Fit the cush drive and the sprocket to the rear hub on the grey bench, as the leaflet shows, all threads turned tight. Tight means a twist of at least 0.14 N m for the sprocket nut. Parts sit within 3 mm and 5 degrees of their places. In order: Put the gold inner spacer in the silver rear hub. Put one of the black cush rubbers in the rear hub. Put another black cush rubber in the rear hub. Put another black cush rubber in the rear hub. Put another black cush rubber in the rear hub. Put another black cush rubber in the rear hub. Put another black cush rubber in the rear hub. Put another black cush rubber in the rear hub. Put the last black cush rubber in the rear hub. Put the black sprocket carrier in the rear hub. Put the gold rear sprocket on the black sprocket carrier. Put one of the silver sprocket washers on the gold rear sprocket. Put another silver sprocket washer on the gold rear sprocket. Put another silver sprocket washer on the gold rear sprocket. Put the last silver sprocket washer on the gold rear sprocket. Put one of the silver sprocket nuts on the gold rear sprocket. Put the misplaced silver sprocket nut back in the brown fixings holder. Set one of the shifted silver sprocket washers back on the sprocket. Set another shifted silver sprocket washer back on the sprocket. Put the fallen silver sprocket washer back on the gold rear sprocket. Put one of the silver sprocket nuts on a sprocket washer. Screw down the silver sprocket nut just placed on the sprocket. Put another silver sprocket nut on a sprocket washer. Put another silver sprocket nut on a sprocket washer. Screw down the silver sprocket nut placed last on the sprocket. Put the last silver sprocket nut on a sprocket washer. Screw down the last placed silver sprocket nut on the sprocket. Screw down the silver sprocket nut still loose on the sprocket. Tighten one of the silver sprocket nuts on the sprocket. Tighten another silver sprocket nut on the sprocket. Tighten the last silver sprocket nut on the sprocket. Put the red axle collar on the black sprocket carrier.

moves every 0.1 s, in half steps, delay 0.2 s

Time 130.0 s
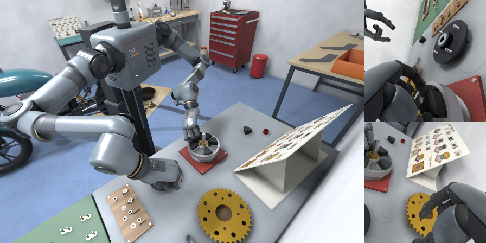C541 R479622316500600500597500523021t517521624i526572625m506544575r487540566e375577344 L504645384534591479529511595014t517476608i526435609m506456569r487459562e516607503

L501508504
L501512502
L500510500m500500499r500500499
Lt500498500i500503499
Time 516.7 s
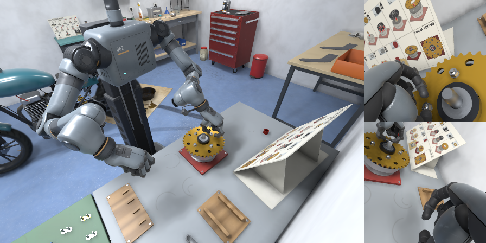C541 R454622327500600500600500502007t517530608i525563609m506544574r487540567e362607369 L523643388499600500407499536009t517471607i525436609m506456575r487460567e502614486

hold
Li500501500
L499500502t500495500i500505500
L499500504
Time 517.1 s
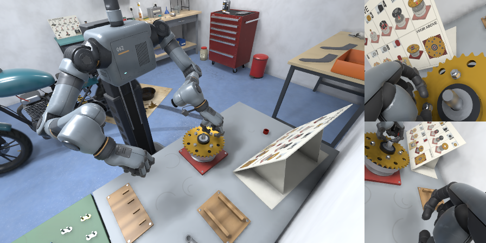C541 R454622327500600500600500502007t517530608i525563609m506544574r487540567e362607369 L523643388500600500407500536009t517471607i525436609m506456575r487460567e502614486

L500500506t500496500i500505500
Lt500503500i500505500
Li500505500
Lt500502500i500501500
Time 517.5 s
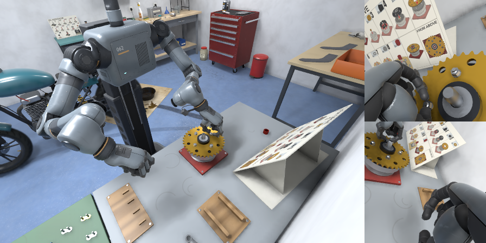C541 R454622327500600500600500502007t517530608i525563609m506544574r487540567e362607369 L523643389500600500407500536002t517468608i525442609m506456575r487460567e502614487

Lt501496499i500502498m500500499r500500499
Lt501494499i500503498m500500498r500500498
hold
Lt500496499
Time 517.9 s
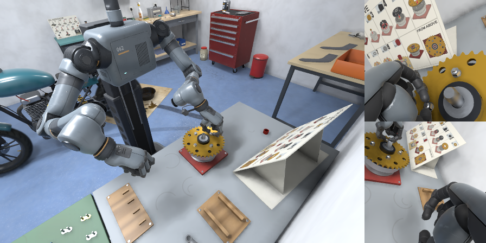C541 R454622327500600500600500502007t517530608i525563609m506544574r487540567e362607369 L523644389499600500407500536003t518469607i525444609m506456574r487459566e502614487

L500502500i500504498m500500499r500500499
hold
L500502500500502500500
L500502500500504500500
L500502500500504500500
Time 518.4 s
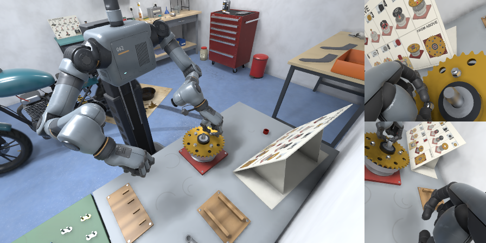C541 R454622327500600500600500502007t517530608i525563609m506544574r487540567e362607369 L523643389500600500407500536001t517468607i525444609m506456572r487459564e502614487

L500502500500504500500
L500502500500504500500
L500502500500504500500
L500502500500504500500
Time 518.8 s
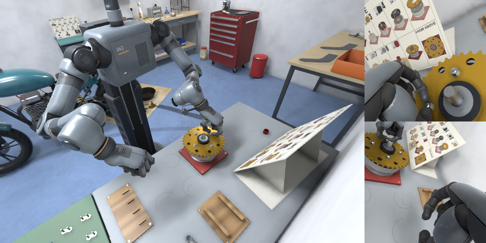C541 R454622327500600500600500502007t517530608i525563609m506544574r487540567e362607369 L523643389500600500408500539001t517468607i525444609m506456572r487459564e503614488

L500502500500504500500
L500502500500504500500
L500502500500504500500t500495498i499506497m500500499
L500502500500504500500
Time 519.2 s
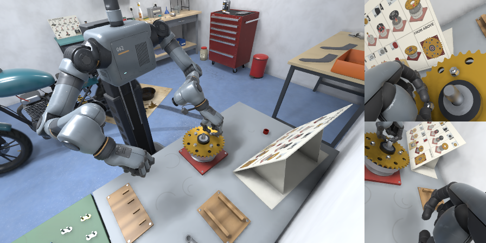C541 R454622327500600500600500502007t517530608i525563609m506544574r487540567e362607369 L523643389500600500409500541002t517468607i525444609m506456572r487459564e503614488

L500502500502504499500t501494498i500507497r500500499
L500502500502506499500
Lt501492497i499508496m500500499
L500502500500504500500
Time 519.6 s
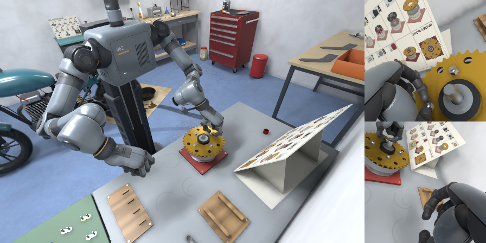C541 R454622327500600500600500502007t517530608i525563609m506544574r487540567e362607369 L523643389500600500410500544002t517468607i525444609m506456571r487459564e503614489

L500502500500504500500t501491496i499509495r500500499
L500502500500504500500
L500502500500504500500t501490496i499510494m500500499
L500502500500506500500
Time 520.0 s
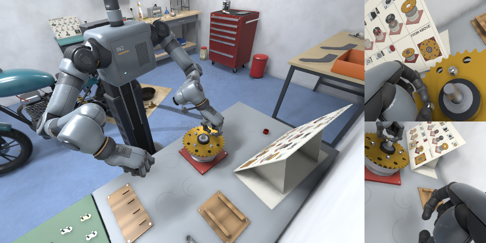C541 R454622327500600500600500502007t517530608i525563609m506544574r487540567e362607369 L524643389500600500411500546002t517468608i525444609m506456571r487459563e504614489

Lt501488495i499511493
L499502502500504500500
L498502501500504500500t502487494i499512492m500500499r500499499
L500502500500506500500
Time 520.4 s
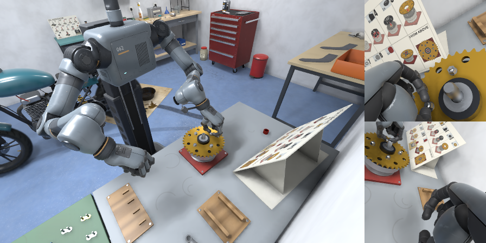C541 R454622327500600500600500502007t517530608i525563609m506544574r487540567e362607369 L524643389500600500413500549001t517468608i525444609m506456570r487459562e504614490

Lt502486493i499514491
L498502501500504500500
L499502502500504500500
L499504502500506500500t502484492i499515490m500500499r500500499
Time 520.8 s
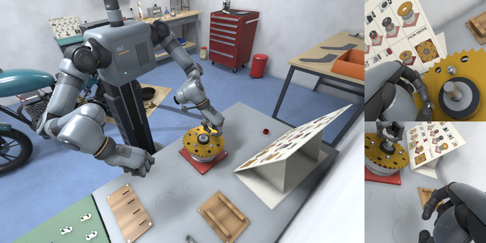C541 R454622327500600500600500502007t517530608i525563609m506544574r487540567e362607369 L524643389500600500414500551002t517468608i525444609m506456569r487459561e505614491

L498504501500506500500e508494506
L498502501500508500500t502483492i499516489
L498502501500510500500
L498504501500510500500t502482491i498517488m500500499r500500499
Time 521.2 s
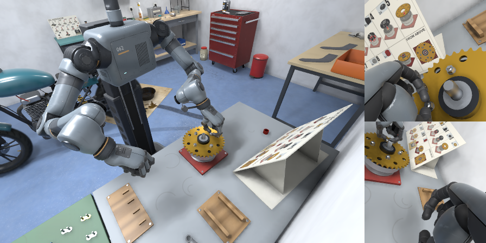C541 R454622327500600500600500502007t517530608i525563609m506544574r487540567e362607369 L524643389500600500416500554002t518468608i525444609m506456568r487459561e505613491

L499504502500508500500
L499504502502508499500t503481490i499518487
L499504502502510499500
L499504502500510500500t503480489i499519486
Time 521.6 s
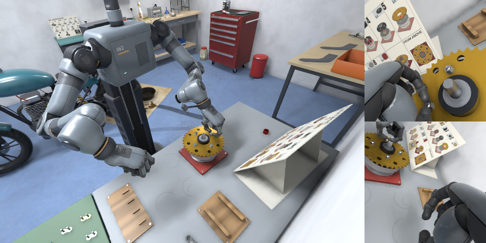C541 R454622327500600500600500502007t517530608i525563609m506544574r487540567e362607369 L524643389500600500419500559001t517467608i525444609m506456567r487459560e506612493

L499504502500510500500
L498504501500510500500t503479488i499520485m500500499r500500499
L498504501500510500500
L499504502500510500500t503478488i498521484
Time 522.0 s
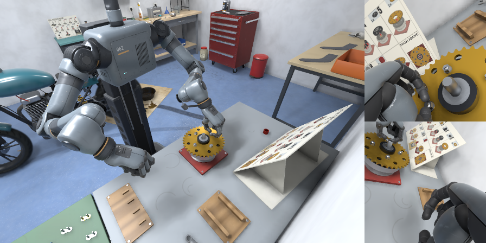C541 R454622327500600500600500502007t517530608i525563609m506544574r487540567e362607369 L524643389500600500423500564001t518467608i525444609m506456567r487459560e507612494

hold
Lt503477487i498522483m500500499
hold
Lt503476486i498523482r500499499
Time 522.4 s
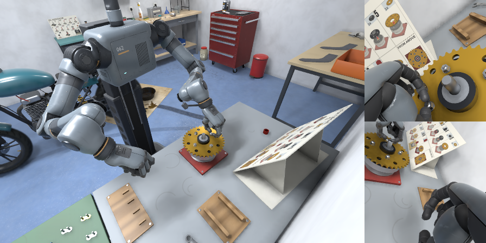C541 R454622327500600500600500502007t517530608i525563609m506544574r487540567e362607369 L524643388500600500426500567001t518467608i525443610m506456566r487459559e508612495

L500500500500500500500
Lt504475485i498524481
hold
Lt504474484i498524480m500500499
Lt504474483i498525479
L500500500500500500500
Lt505473482i498525477r500500499
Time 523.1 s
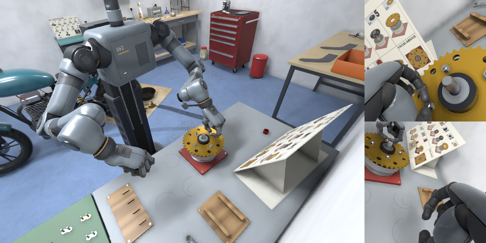C541 R454622327500600500600500502007t517530608i525563609m506544574r487540567e362607369 L524643388500600500426500567001t517467608i525444610m506456565r487458558e508612495

hold
Lt505472481i498526476m500499499
Lt503480489i498519486
Lt501495498i500505497m500501500
Lt500501500i500499500m500501501r500500501
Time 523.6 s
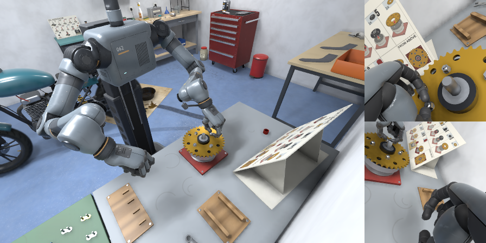C541 R454622327500600500600500502007t517530608i525563609m506544574r487540567e362607369 L524643388500600500425500566001t517467608i525444610m506456564r486458557e508612494

Lt500502500i500498500
Lt500503500i500497500
Lt500504500i500497500
Lt500505500i501493500m500500502r500501502
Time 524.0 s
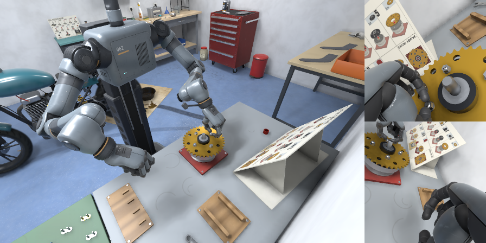C541 R454622327500600500600500502007t517530608i525563609m506544574r487540567e362607369 L524643388500600500425500567002t517468608i525443610m506456565r487458558e508612494

Lt500502500i500495500m500500506r500501505
Lm500501507r500501505
Li500499499m500500506r500501505
Lm500500505r500501504
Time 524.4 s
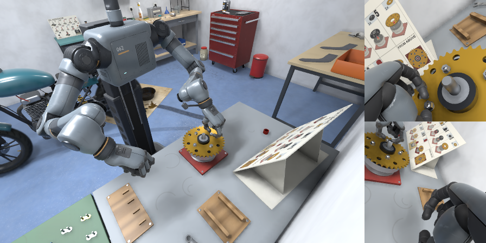C541 R454622327500600500600500502007t517530608i525563609m506544574r487540567e362607369 L524643388500600500426500567009t517472608i525436610m506456568r487459561e508612494

Lr500501503
Lr500500502
hold
hold
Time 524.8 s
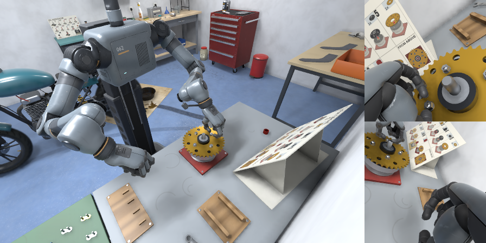C541 R454622327500600500600500502007t517530608i525563609m506544574r487540567e362607369 L524643388500600500426500567009t517472608i526436609m506457574r487460566e508612494

L499502502500496500500
L499504502500492500500
L498502501502486499500
L499500498502484499500
L499500498500484500500
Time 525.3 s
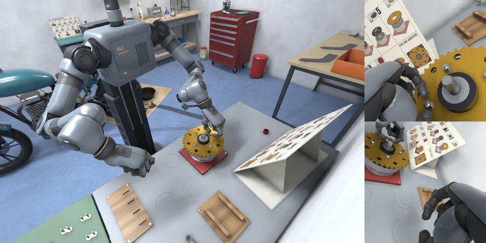C541 R454622327500600500600500502007t517530608i525563609m506544574r487540567e362607369 L524644389500600500423500564009t517472608i526436609m506457575r487460566e507612494

L500500500500488500500
L500500500500494500500
hold
hold
